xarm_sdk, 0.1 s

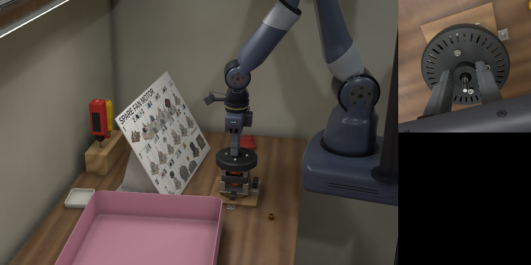R 365 111 145, 0 0 -100, 15 -99 0, 31. Base. Camera -75 1651 912, 31 -86 -41, -94 -34 0
arm.set_servo_cartesian([365.2, 111.5, 145.2, 180.0, 0.0, 8.6])
arm.set_gripper_position(239)
base.move(0.0, 0.0, 0.0)

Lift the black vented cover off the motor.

arm.set_servo_cartesian([365.6, 112.1, 149.8, 180.0, 0.0, 8.6])
arm.set_gripper_position(3)
